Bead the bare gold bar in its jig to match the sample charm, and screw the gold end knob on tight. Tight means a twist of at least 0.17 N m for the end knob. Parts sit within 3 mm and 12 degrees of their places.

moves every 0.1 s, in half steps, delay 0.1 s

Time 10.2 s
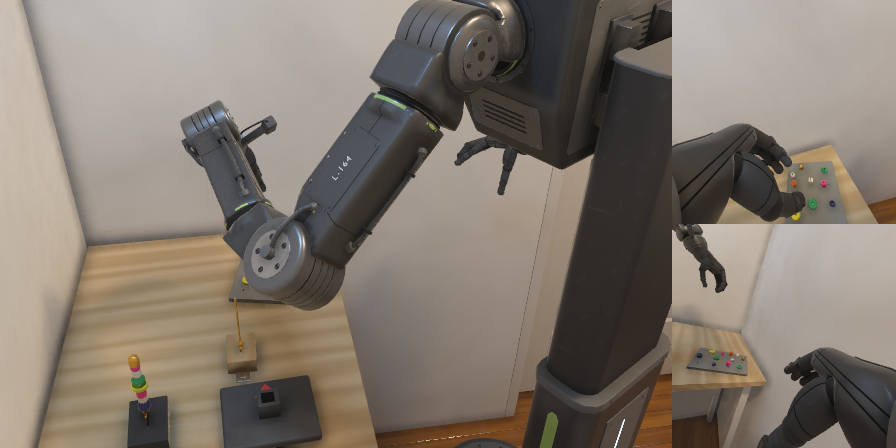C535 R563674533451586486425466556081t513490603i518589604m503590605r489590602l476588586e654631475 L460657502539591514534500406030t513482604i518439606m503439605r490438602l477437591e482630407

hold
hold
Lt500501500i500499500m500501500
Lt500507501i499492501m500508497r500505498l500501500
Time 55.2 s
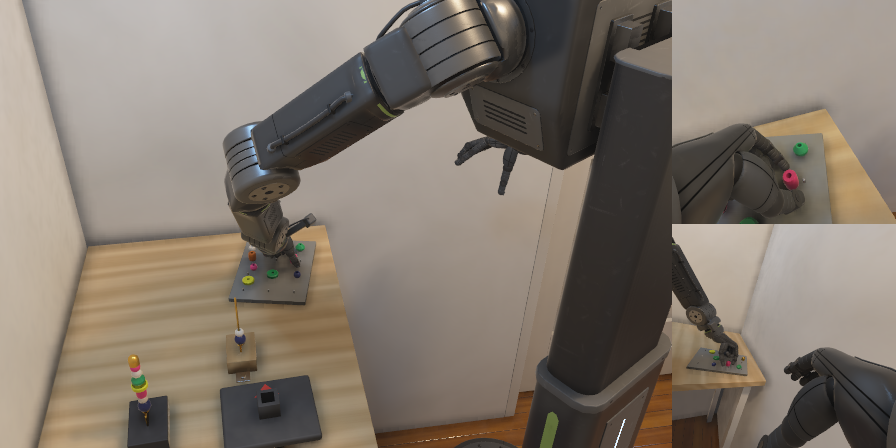C535 R563674533450586486425466556081t513490603i518589604m503590605r489590602l476588586e654632475 L471719529537592516541500409015t513480605i512441606m506463563r491467556l482468550e468622455

Lt499500499
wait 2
Lt500497500i500504500
Lt500496501i500507500
Lt500496500
Lt500495500i501507500
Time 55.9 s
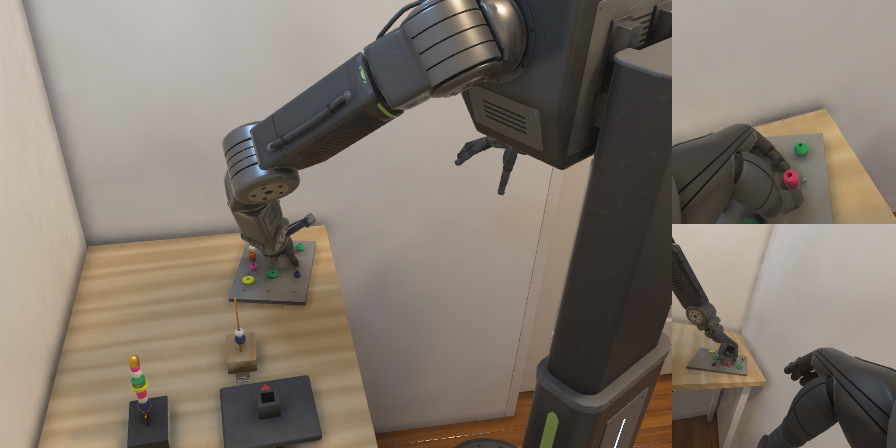C535 R563674533450586486425466556081t513490603i518589604m503590605r489590602l476588586e654632475 L471719529537592516541500409012t512478604i512443606m506463563r491467556l482468550e468622455

Lt500495500i501507500
Lt500498500
Lt501496499i501506498m500500499r500499499l500500499
Lt501492497i501508496m500500497r500500497l500500498
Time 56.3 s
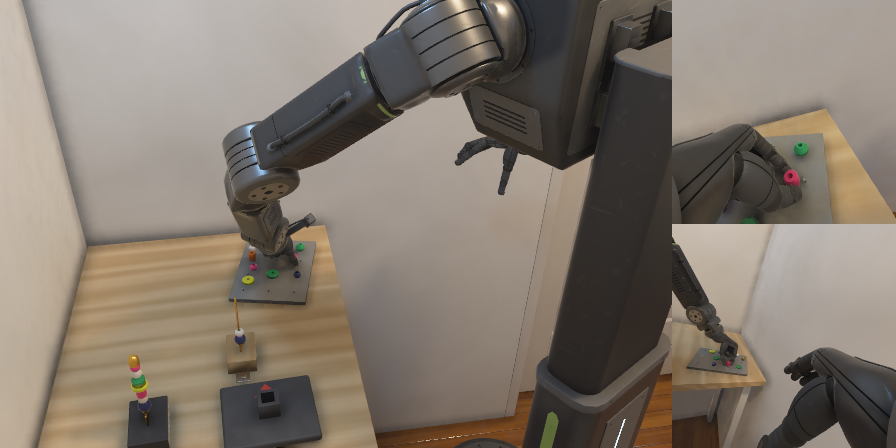C535 R563674533450586486425466556081t513490603i518589604m503590605r489590602l476588586e654632475 L471719529537592516541500409006t512475605i513450607m506463563r491467556l482468550e468622455

Lt501491497i501507497
L500490498t501489497i502509497m500500497l501500498
L501478496m500500497r500500498l501500498
L498458488t501491498r500500498
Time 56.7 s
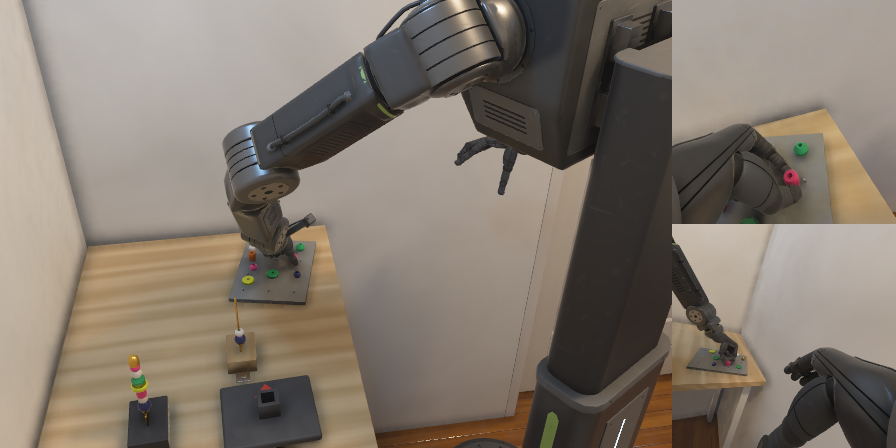C535 R563674533450586486425466556081t513490603i518589604m503590605r489590602l476588586e654632475 L471719529537592516541500409005t513474604i513451606m506463560r492467553l482467548e468622455

L496438477500498500500i501510497m500500497r500500498l500500498
L488420453500492498500
L481406432502486498500m500500498r500499498l500499498
L470402412502482500500
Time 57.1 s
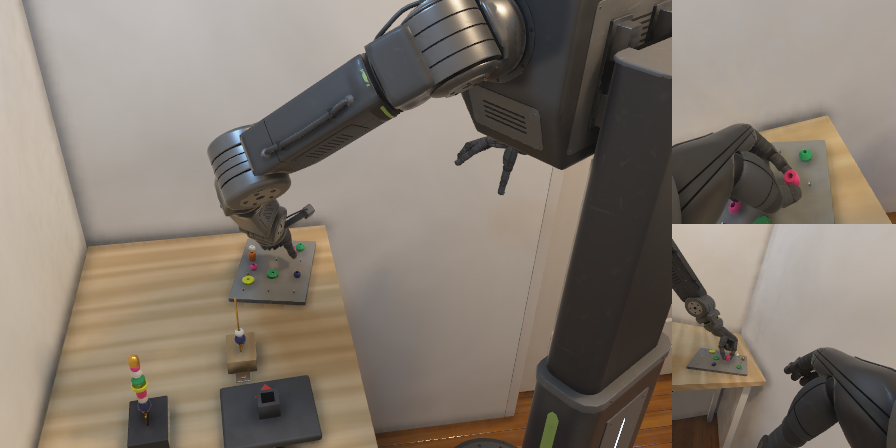C535 R563674533450586486425466556081t513490603i518589604m503590605r489590602l476588586e654632475 L470712527537592516542499409005t512474605i514451606m506463556r492467551l482467546e464620446

L465406397502480500500
L460416388502478500500
L461426382500478500500m500500499r500499499l500499499
L460436376500478500500
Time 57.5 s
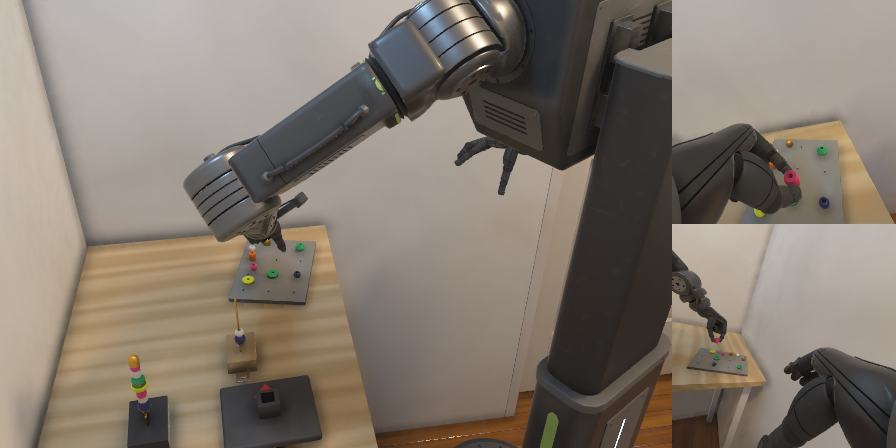C535 R563674532450586486425466556081t513490603i518589604m503590605r489590602l476588586e654632475 L466699515535591520550500413005t512474605i513451606m506463555r492466550l482466545e462615423

L458446373500478500500
L457454369500478500500
L457462369500478498500
L459468369500478498500
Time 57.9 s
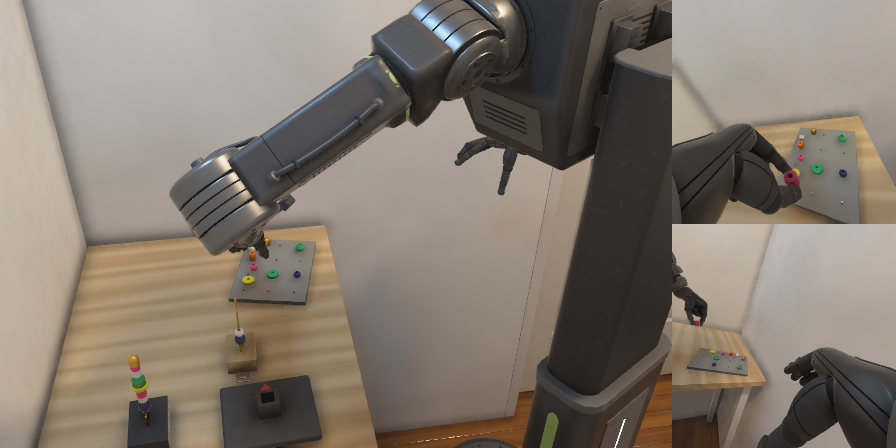C535 R563674533450586486425466556081t513490603i518589604m503590605r489590602l476588586e654632475 L458689494532592525561500421005t512474605i513451606m506463554r492465549l482465544e464605404

L461476372500478498500
L465482381500480500500
L470490389500482500500
L475498405500486500500
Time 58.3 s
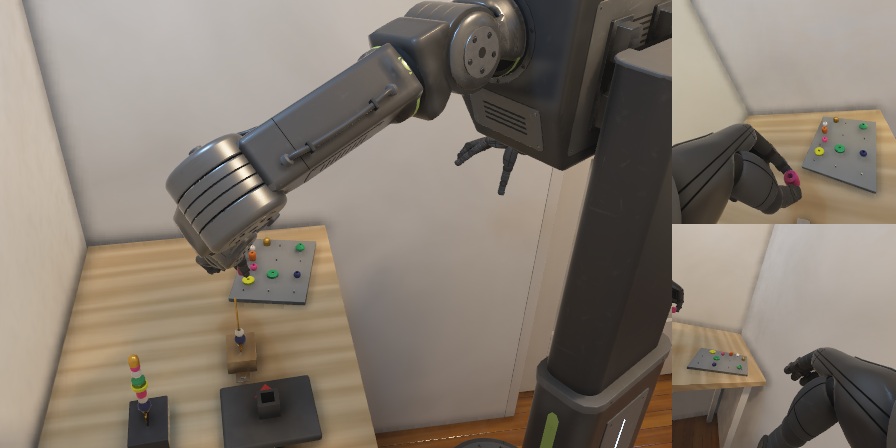C535 R563674532450586486425466556081t513490603i518589604m503590605r489590602l476588586e654632475 L452685475529591529570500429005t512474605i513451606m506463554r492465549l482465544e467595392

L483504420498488500500
L489506443
L496504465498494500500
hold
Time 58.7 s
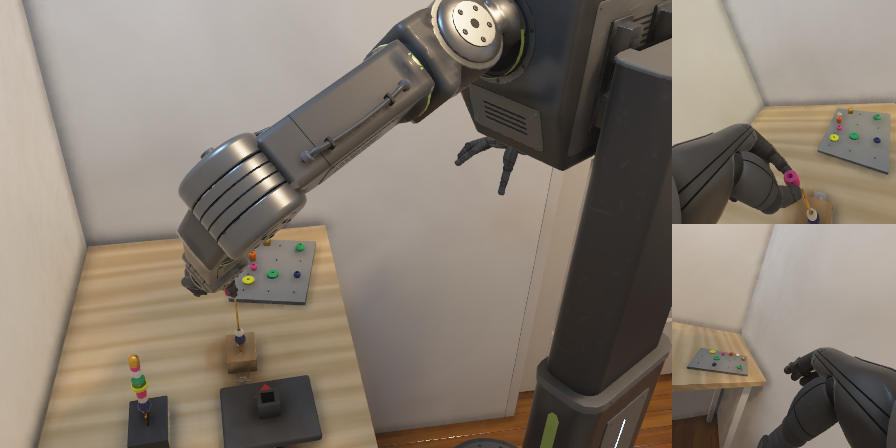C535 R563674532450586486425466556081t513490603i518589604m503590605r489590602l476588586e654632475 L449685462527591530575500433005t512474605i513451606m506463554r492465549l482465544e472592385

Lt502490497r500499499
hold
hold
hold
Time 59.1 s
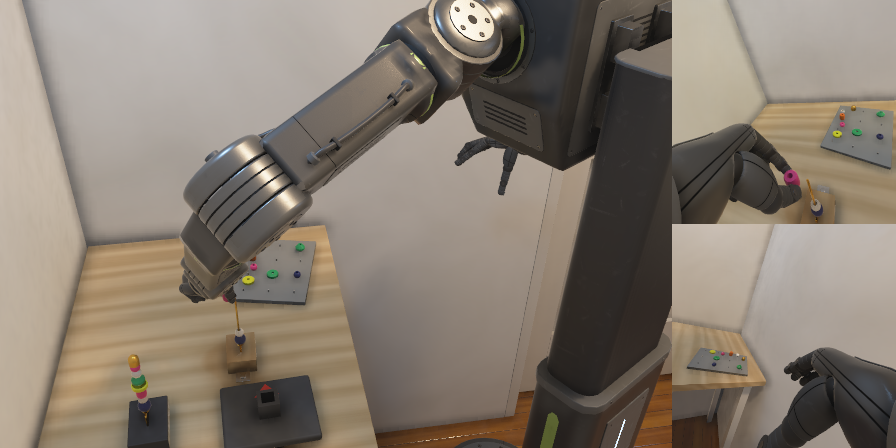C535 R563674532450586486425466556081t513490603i518589604m503590605r489590602l476588586e654632475 L448685460527591531576500434004t513474604i513451606m506463554r492464548l482465544e473591384

hold
L502500502
hold
hold
hold
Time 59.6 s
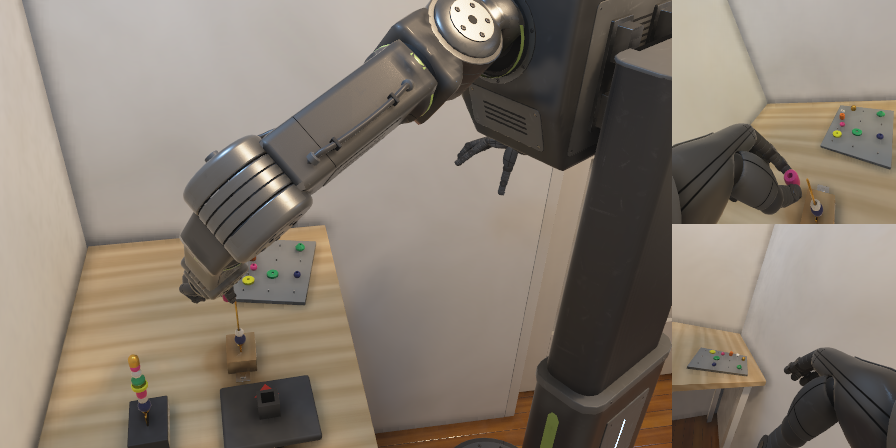C535 R563674532451586486425466556081t513490603i518589604m503590605r489590602l476588586e654632475 L448685460527591531576500435004t513474604i513451606m506463554r492464548l482465544e473592384

L510498512
L517498519
L519500521
L515504519
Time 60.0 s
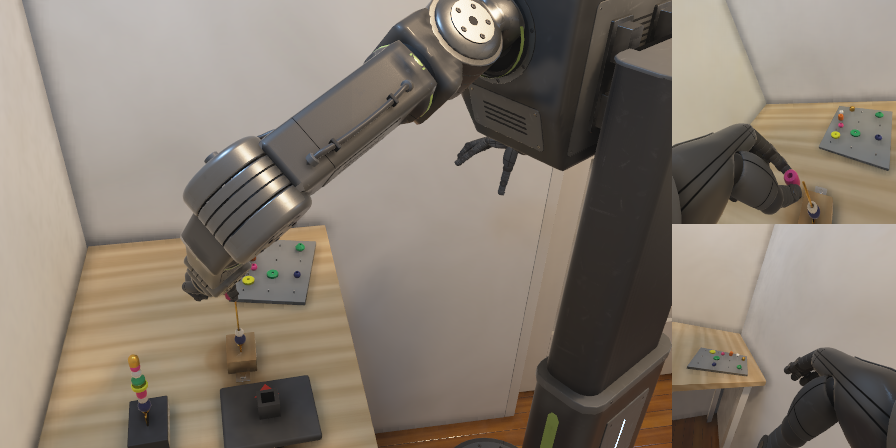C535 R563674532451586486425466556081t513490603i518589604m503590605r489590602l476588586e654632475 L450685461527591531576500435004t513474604i513451606m506463554r492464548l482465544e473592384

L510506512
L507508507
L504510503
L502512500
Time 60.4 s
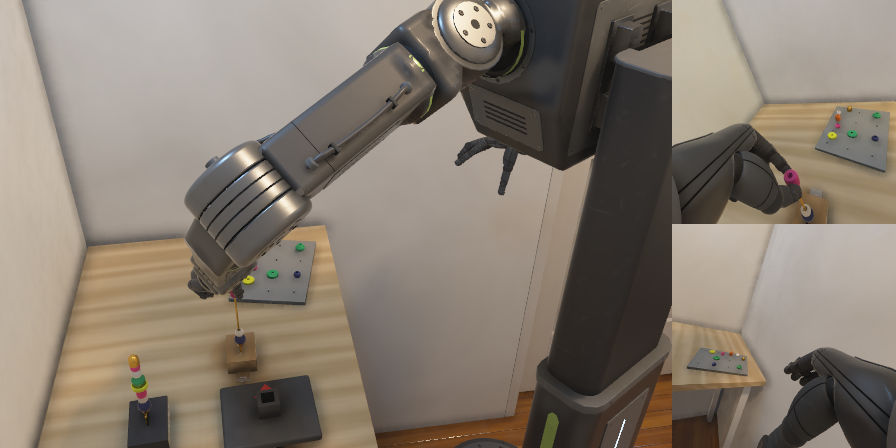C535 R563674532451586486425466556081t513490603i518589604m503590605r489590602l476588586e654632475 L451686463527591530576500434004t513474604i513451606m506463554r492464548l482465544e473594385

L502518500
L502526500
L502542500
L502556500
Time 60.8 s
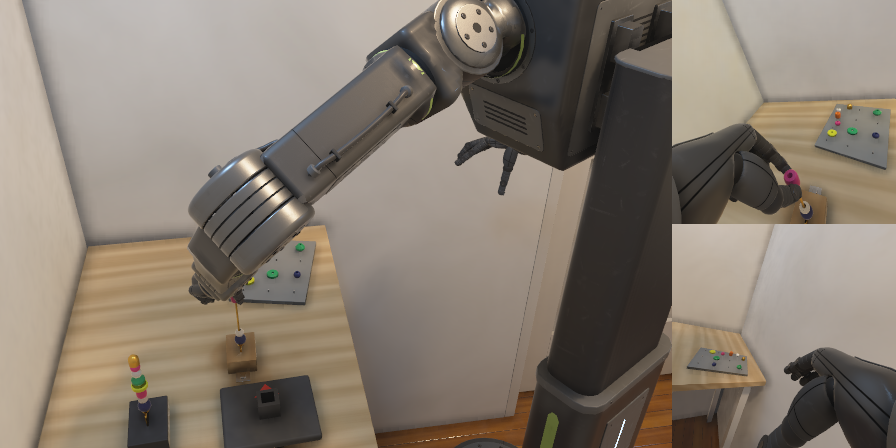C535 R563674532451586486425466556081t513490603i518589604m503590605r489590602l476588586e654632475 L451689463527591531576500435004t513474604i513451606m506463554r492464548l482465544e474596385

L502568500
L502570502
L502562502
L502548502
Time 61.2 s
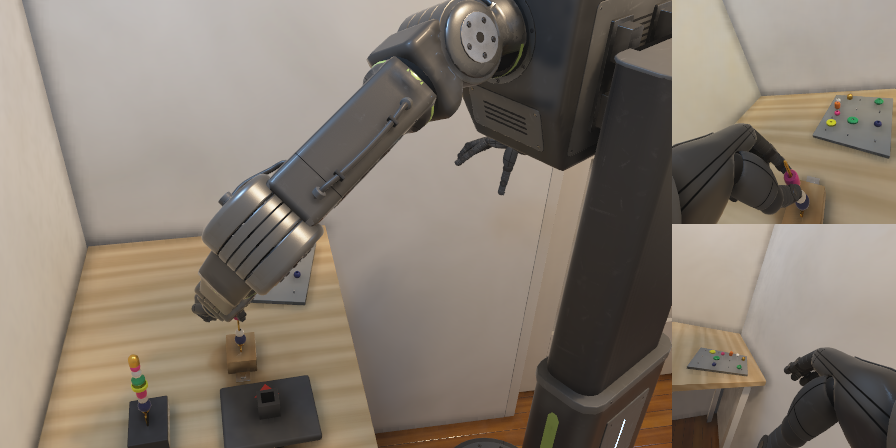C535 R563674532451586486425466556081t513490603i518589604m503590605r489590602l476588586e654632475 L451699463527591531576500434004t513474604i513451606m506463554r492464548l482465544e476604387

L502530500
hold
L502506500
hold
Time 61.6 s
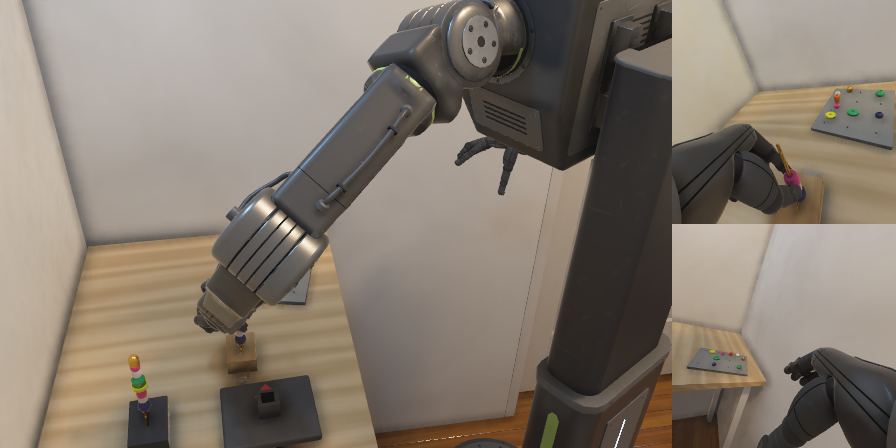C535 R563674532451586486425466556081t513490603i518589604m503590605r489590602l476588586e654632475 L451704463527591531576500434004t513474604i513451606m506463554r492464548l482465544e477609389

hold
hold
hold
Lt501495500i500503500
Lt501508502i499487502m500500502r500500501l500500501
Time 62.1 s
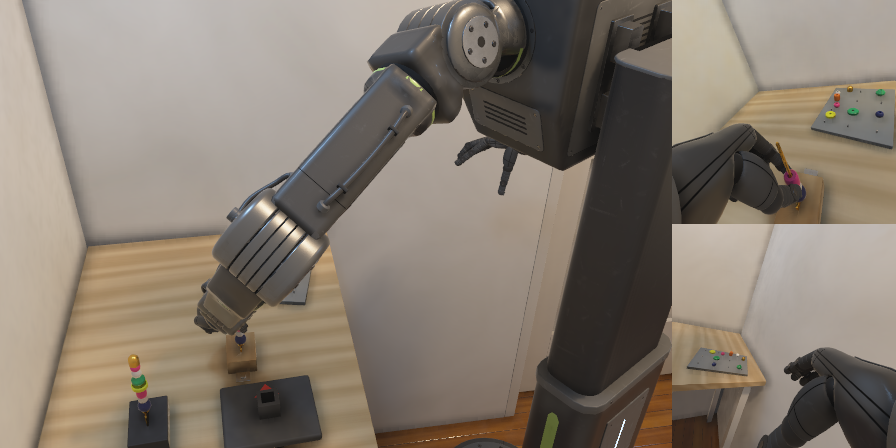C535 R563674532451586486425466556081t513490603i518589604m503590605r489590602l476588586e654632475 L451704463527591531576500434004t513474604i513450606m506463554r492464548l482465544e477610389

Lt500524501i499471500r500501504
Lt499531499i499467498m499501506r500501503l500501503
Lt499525498i500474496r500501505l501502505
Lt500515498i501487497m500500505r500501504l500501504
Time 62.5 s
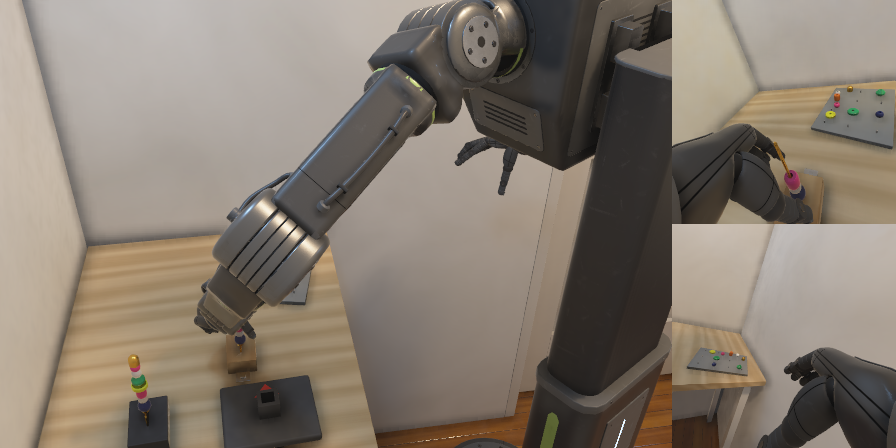C535 R563674532450586486425466556081t513490603i518589604m503590605r489590602l476588586e654632475 L451704463527591531576500435045t513499606i512419606m505464559r492465551l482466546e477610389

Lt500508498r500501504l500501503
hold
L500496500t500496501i500503501
L495490493t500491499i500508501
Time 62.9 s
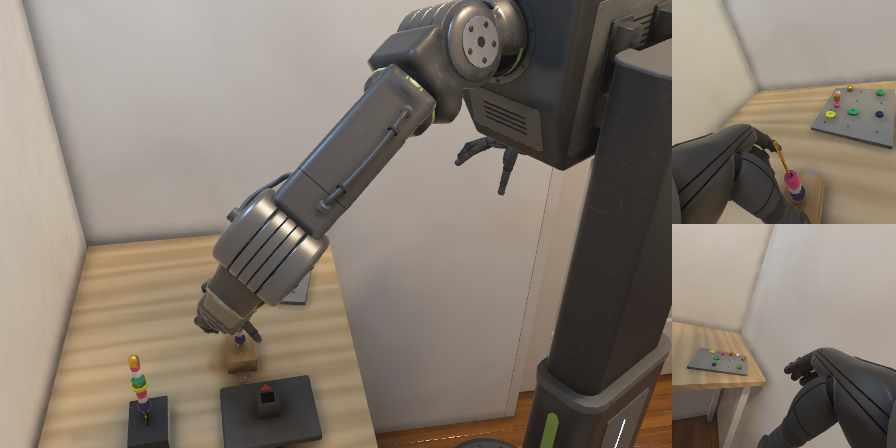C535 R563674532450586486425466556081t513490603i518589604m503590605r489590602l476588586e654632475 L451704463527591531576500435059t513509604i513411604m505463562r492467556l482468550e477610389

L487480484t500487494i500511496
L478460474t500488488i500512490
L472438471500498500500t500490488i500511487
L476406486500496500500t500490492i500510491
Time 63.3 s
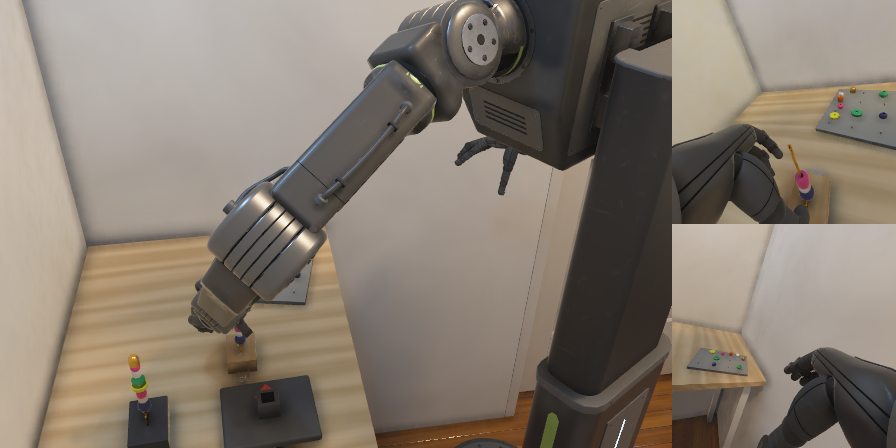C535 R563674532450586486425466556081t513490603i518589604m503590605r489590602l476588586e654632475 L449701460527591530576500435036t513493596i513427598m505463562r492467556l482468550e476607388

L486386514500494502500t500494497i500504498
L500394561500492502500t500497499i500502500m500500499r500500499l500499499
L511422601500492502500t500498499i500503499m499500500l500499500
L514470622498490500500t500499499
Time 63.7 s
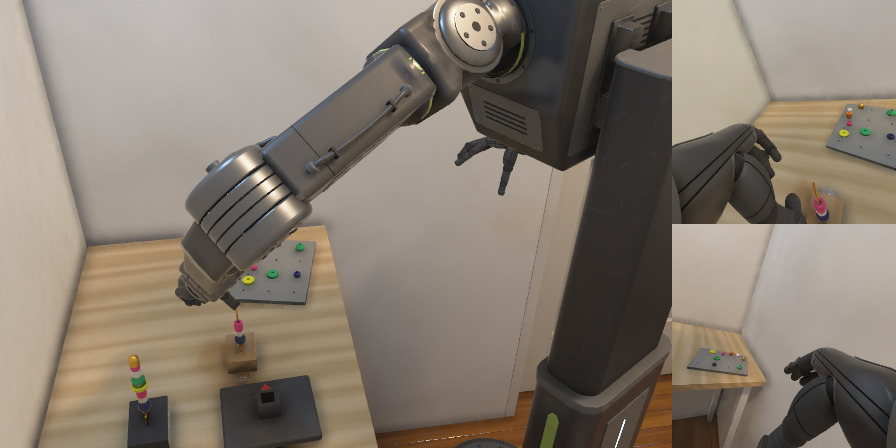C535 R563674532450586486425466556081t513490603i518589604m503590605r489590602l476588586e654632475 L446686463525592531578500437025t513486591i513434593m505463562r492467555l482467549e473595385

L513512628498490500500t500497499i501505498m500500499r500499499l501500499
L511552626498490500500t500498500i500502500m500500501r500500501l500500501
L510580623498492502500t500499500i500502500m501500500r499500500l500501500
L506600619500492502500t500502501i500499501m500500501r500500501l500500501
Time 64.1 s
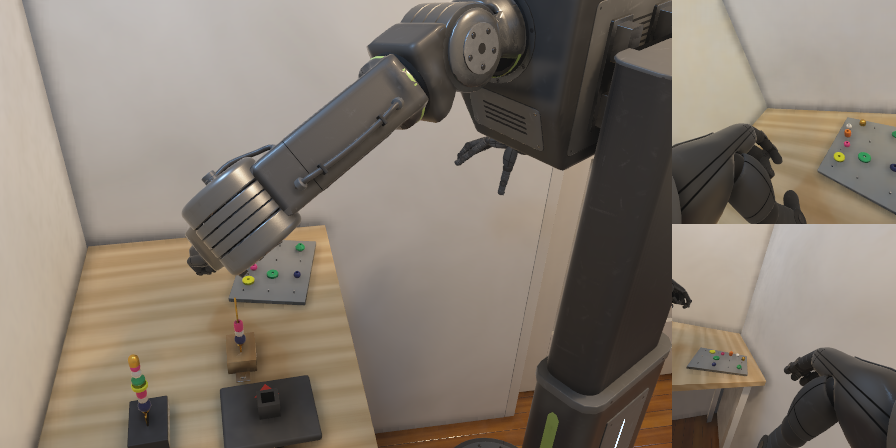C535 R563674532451586486425466556081t513490603i518589604m503590605r489590602l476588586e654632475 L447688481523592532582500442020t513484590i514438591m505463562r492466555l482467550e470602392

L503610614500492502500t501500500
L503612606498492502500
L500606597498490502500t500499500
L500590583
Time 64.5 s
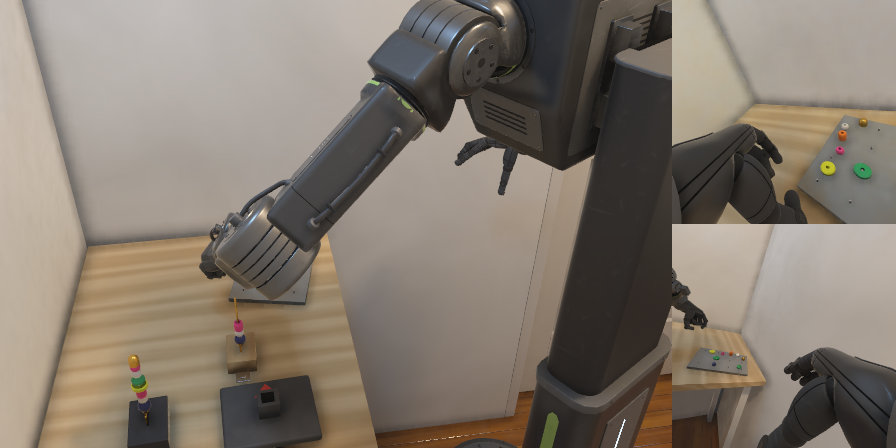C535 R563674532451586486425466556081t513490603i518589604m503590605r489590602l476588586e654632475 L447704498522592532584499445021t514484590i514437592m505463562r492466556l482467550e474623407

L499572567500492502500
L501548545
L502528525500496502500
hold
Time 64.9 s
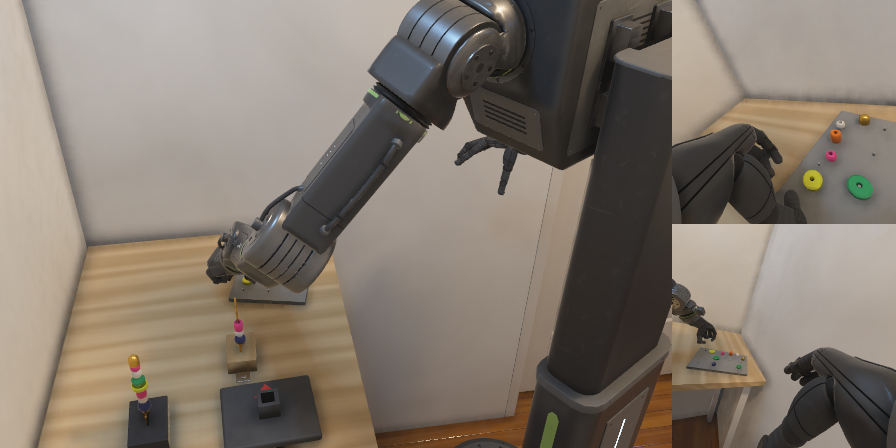C535 R563674533451586486425466556081t513490603i518589604m503590605r489590602l476588586e654632475 L447715509520592532585499448021t513484591i514437592m505463563r492466556l482467550e479634422

hold
hold
L500500498
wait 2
L500500498
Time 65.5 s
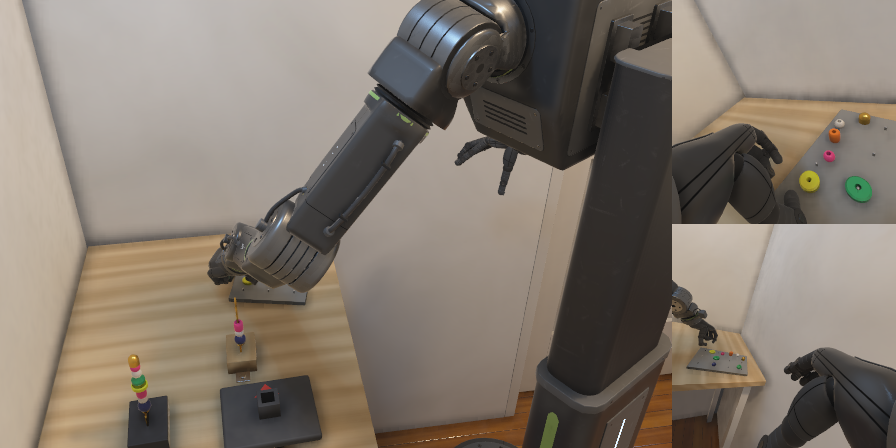C535 R563674533450586486425466556081t513490603i518589604m503590605r489590602l476588586e654632475 L447716509520593532586500449021t513484591i514437592m505463563r492466556l482467550e480635424

L499500496
hold
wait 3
L508506512
L516516523
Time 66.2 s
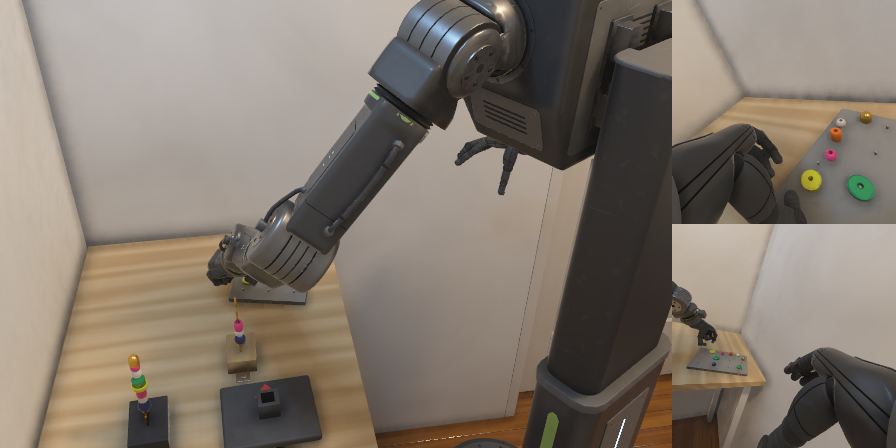C535 R563674533450586486425466556081t513490603i518589604m503590605r489590602l476588586e654632475 L446716509519593532586500449021t513484591i514437592m505463563r492466556l482467550e480635424

L521528530
L523536532
L516534523
L512528514
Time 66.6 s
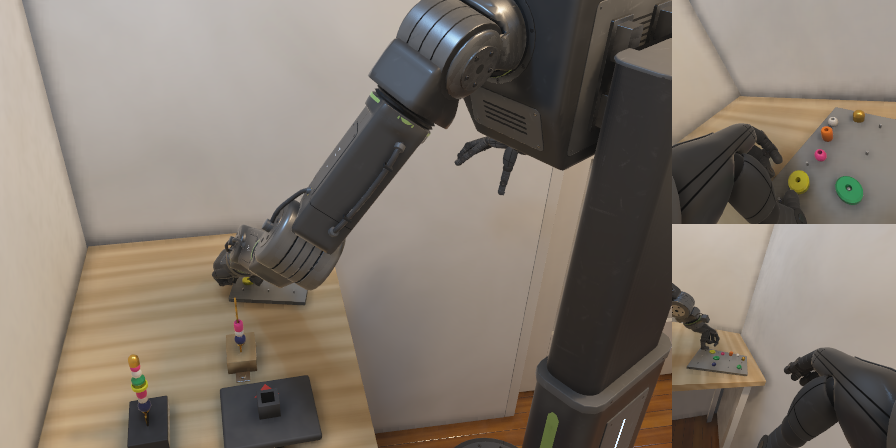C535 R563674533451586486425466556081t513490603i518589604m503590605r489590602l476588586e654632475 L449719512520593532586500449021t513484591i514437592m505463563r492466556l482467550e483638428

hold
L504508503
hold
hold
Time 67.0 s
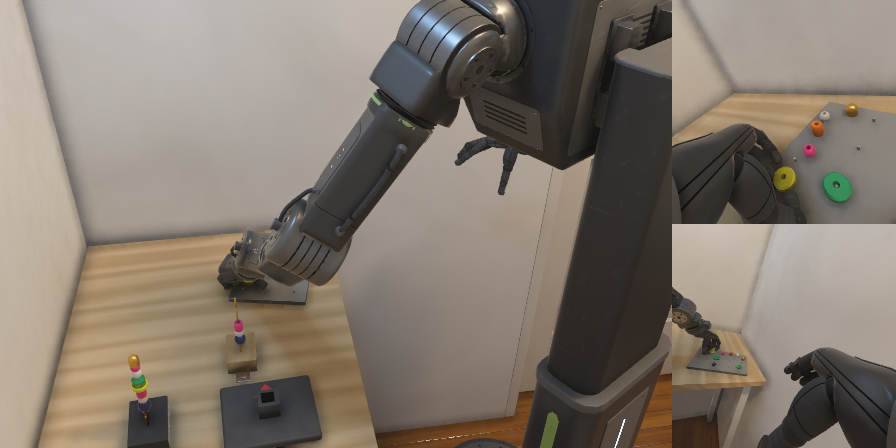C535 R563674533450586486425466556081t513490603i518589604m503590605r489590602l476588586e654632475 L450723514520593532586500449021t513484591i514437592m505463563r492466556l482467550e485639432

hold
Lt500497500i500503500
Lt501495500i501505500
hold
Li500505500
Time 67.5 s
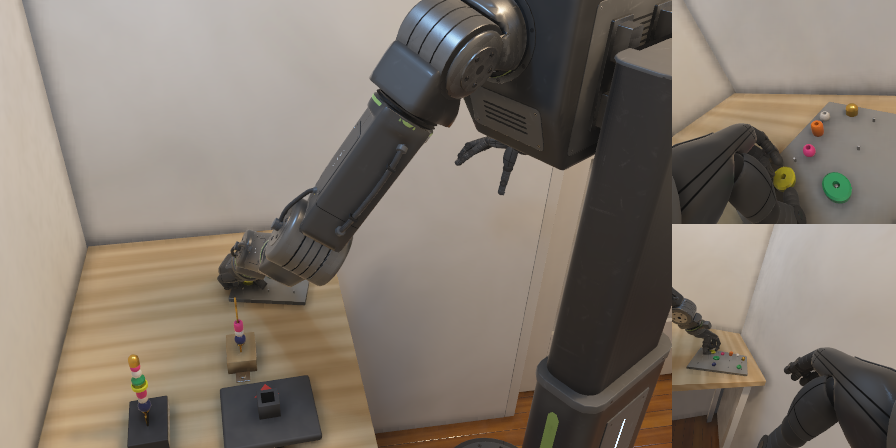C535 R563674533450586486425466556081t513490603i518589604m503590605r489590602l476588586e654632475 L450723514519593532586500449017t514481590i514440591m505463563r492466556l482467550e485639432

Lt500498500i500505500
Lt500498500i500505500
Lt499501500i500501500
Lt500498499i501502499m500500499r500500499l500500499
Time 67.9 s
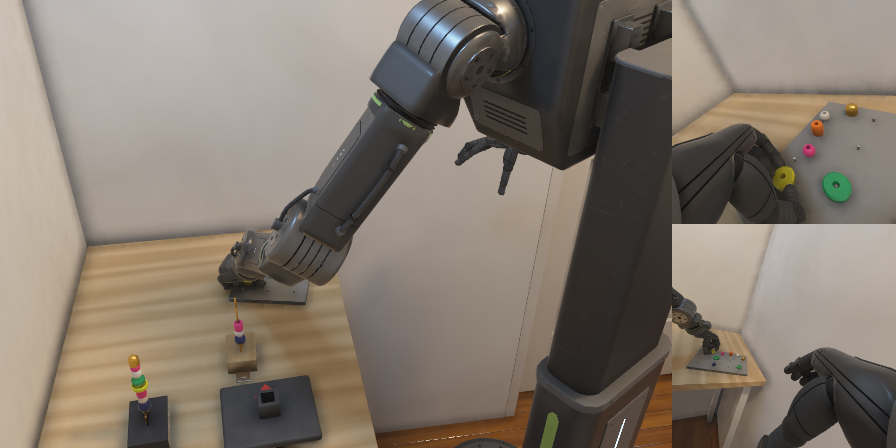C535 R563674533450586486425466556081t513490603i518589604m503590605r489590602l476588586e654632475 L450723514519593532586500449012t514479591i514445592m505463562r492466556l482467550e485639432

Lt500495498i501505497m500500497r500500497l500500498
Lt500492497i501507496
L500498498t500494498i501507497m500500497r500500497l501500498
L500488498t501493498i501508498m500500497l501499498
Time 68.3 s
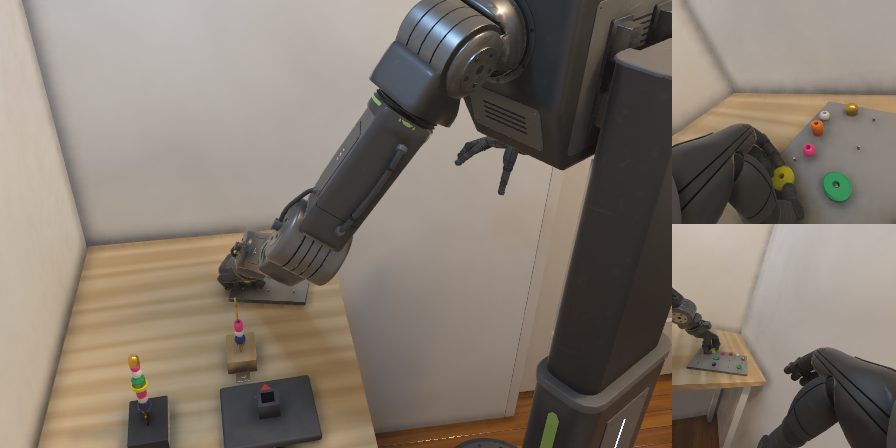C535 R563674533450586486425466556081t513490603i518589604m503590605r489590602l476588586e654632475 L450723514519593532586500449010t514477590i515446590m505463560r492466553l482467548e485639432

L500476498t501493498r499500498
L501454496t501492497i501508497m500500497r499500498l500500498
L499432492r500500498l500500498
L499404480498504498500
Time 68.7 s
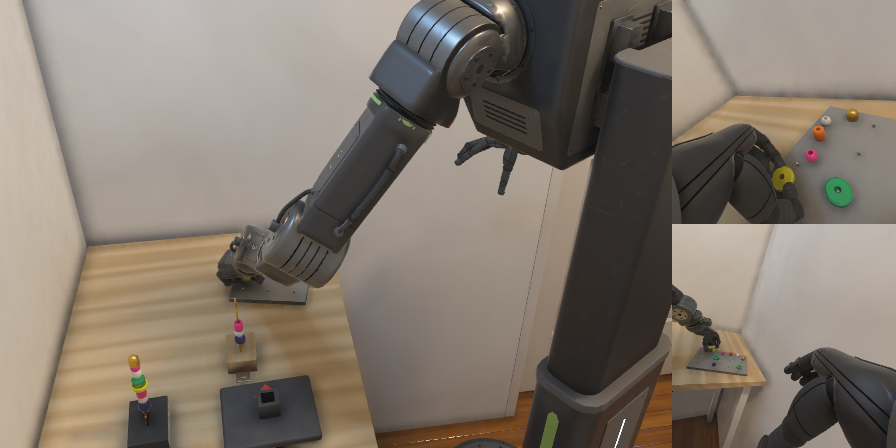C535 R563674533450586486425466556081t513490603i518589604m503590605r489590602l476588586e654632475 L450719514519593532586500449009t515477590i515447591m505463556r492466550l482466546e484639430

L500382465497508495500m500500498r500499498l500500498
L499374445495510493500
L500376427495512493500
L499390407495512491500m500499499r500499499l500499499e438384400
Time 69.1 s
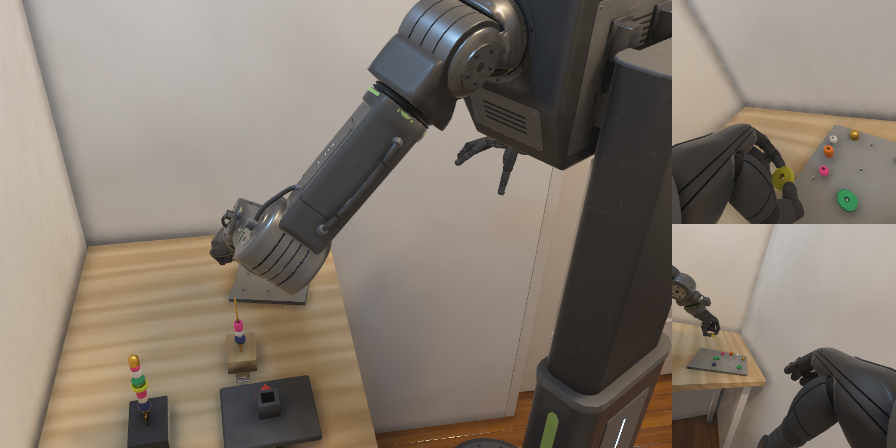C535 R563674533450586486425466556081t513490603i518589604m503590605r489590602l476588586e654632475 L449703509521593530584498446009t515476590i515447591m505463554r492465548l482466544e477631419

L498404390495512491500
L497420376495512491500
L494436367493512491500
L493454359493512491500
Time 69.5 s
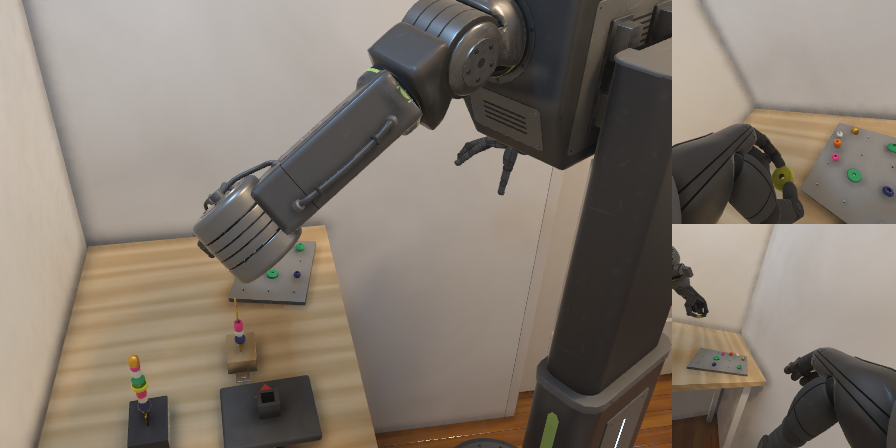C535 R563674532450586486425466556081t513490603i518589604m503590605r489590602l476588586e654632475 L449688492526593527581494442009t515476590i515447591m505462553r492465548l482465543e469614403

L492472357493512491500
L495492363495510493500
L498508378495510493500
L506520404
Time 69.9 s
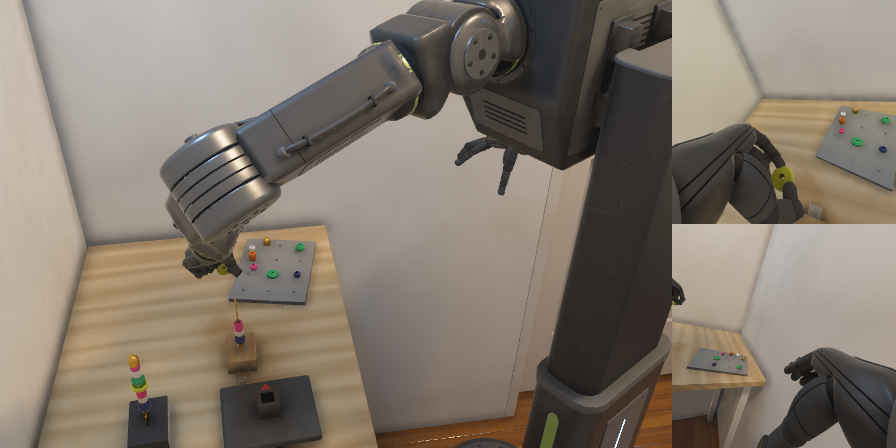C535 R563674532450586486425466556081t513490603i518589604m503590605r489590602l476588586e654631475 L447684471531592523578489438009t515476590i515447591m505462553r492465548l482465543e465593394

L510526431497506495500
L509522457
hold
L504506490498502500500
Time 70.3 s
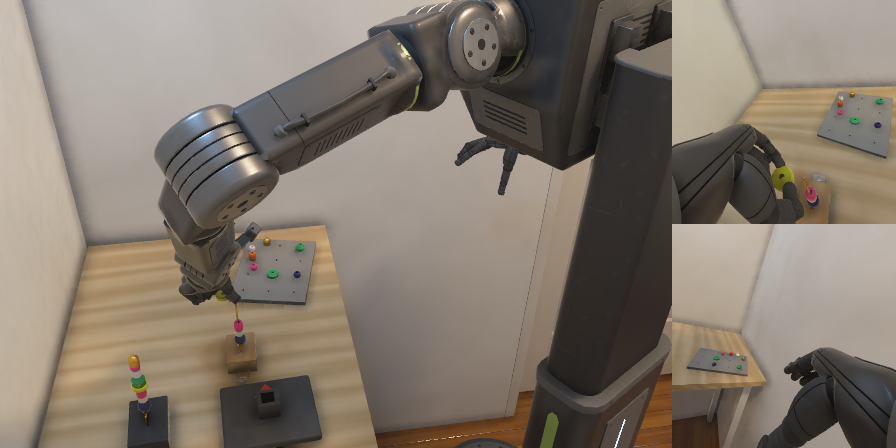C535 R563674532450586486425466556081t513490603i518589604m503590605r489590602l476588586e654631475 L448688461534592520575487436009t515476590i515447591m505462553r492465548l482465543e465587392

hold
hold
hold
hold
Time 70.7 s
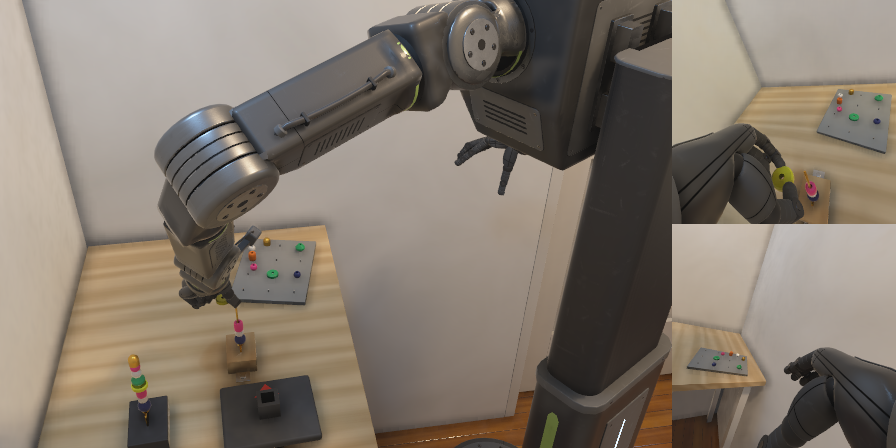C535 R563674532451586486425466556081t513490603i518589604m503590605r489590602l476588586e654631475 L448688460534592520575486435009t515476590i515447591m505462553r492465548l482465543e465587392

hold
hold
L504498503
L505496505
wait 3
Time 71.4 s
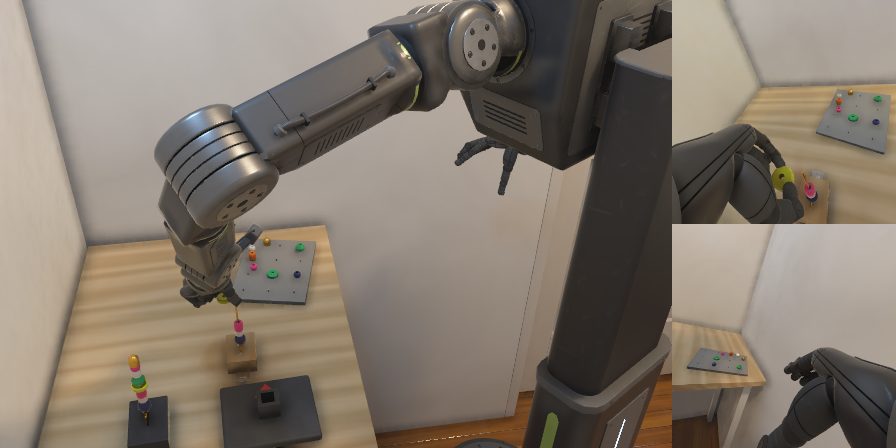C535 R563674532451586486425466556081t513490603i518589604m503590605r489590602l476588586e654631475 L449688460534592520575486435009t515476590i515447591m505462553r492465548l482465543e465587392

hold
L512500512
L523500522
L526502527
L523504522
L516508515
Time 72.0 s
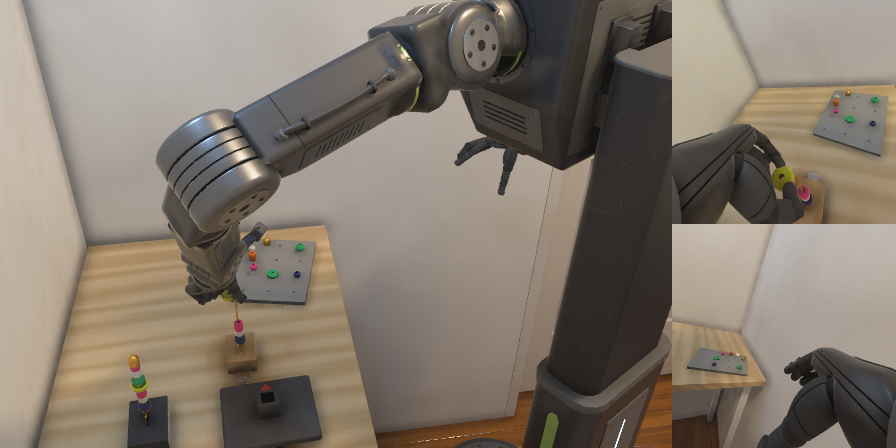C535 R563674532451586486425466556081t513490603i518589604m503590605r489590602l476588586e654631475 L450688462534592520575486435009t515476590i515447591m505462553r492465548l482465543e466589392

L509510508
L503510505
L502512502
L502516500
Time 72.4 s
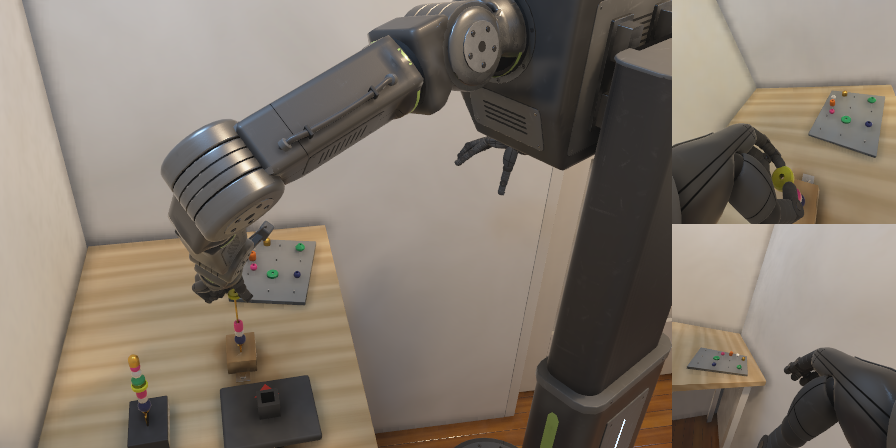C535 R563674532451586486425466556081t513490603i518589604m503590605r489590602l476588586e654631475 L453690464534592519575486435009t515476590i515447591m505462553r492465548l482465543e466591392

L502520500
L502530500
L502542500
L502550500
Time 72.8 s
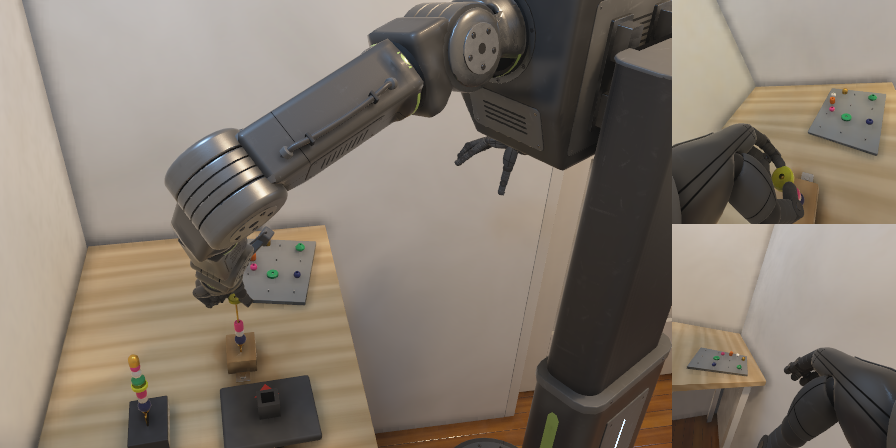C535 R563674532451586486425466556081t513490603i518589604m503590605r489590602l476588586e654631475 L453693464534592520575486435009t515476590i515447591m505462553r492465548l482465543e467594392

L500552500
L500544502
L502534502
L502522500
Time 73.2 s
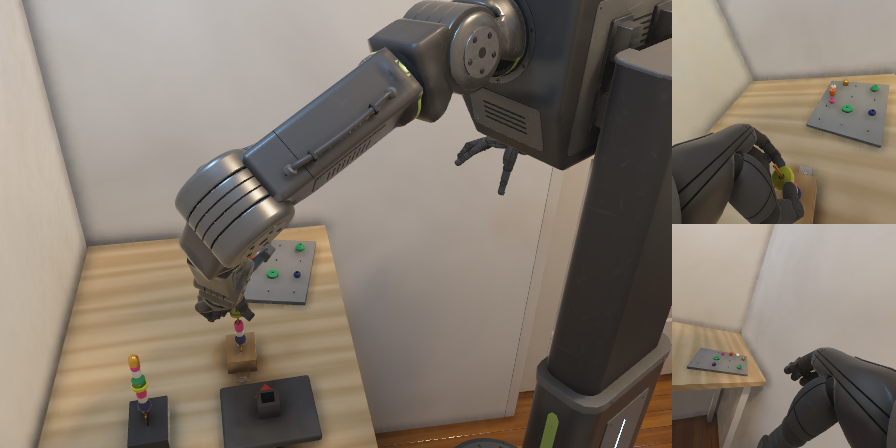C535 R563674532451586486425466556081t513490603i518589604m503590605r489590602l476588586e654631475 L453700464534592520575486435009t515476590i515447591m505462553r492465548l482465543e468601394

hold
hold
hold
hold
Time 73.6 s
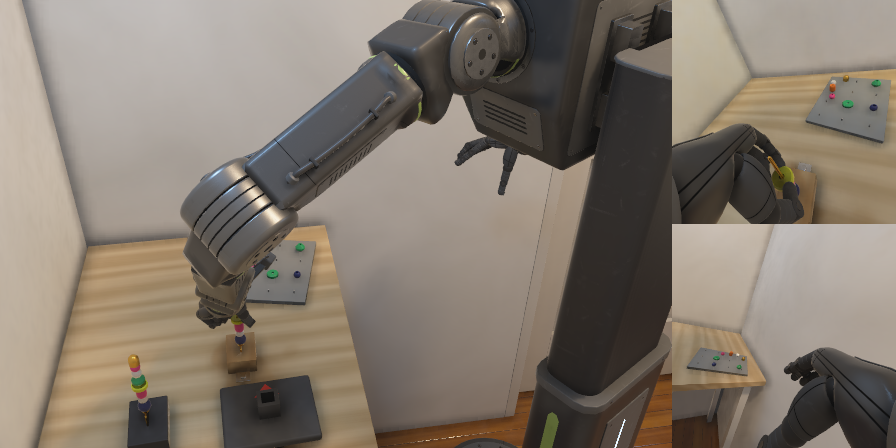C535 R563674532451586486425466556081t513490603i518589604m503590605r489590602l476588586e654631475 L453703464534592520575486435009t515476590i515447591m505462553r492465548l482465543e469603394

Lt500493497i501508497r500499499
Lt501495501i500504503
Lt501502509i498491512m500501502r500500501
Lt500519514i497474513m500501506r499500503l500500501
Lt495531510i497466506m500501507r500502507l500501503
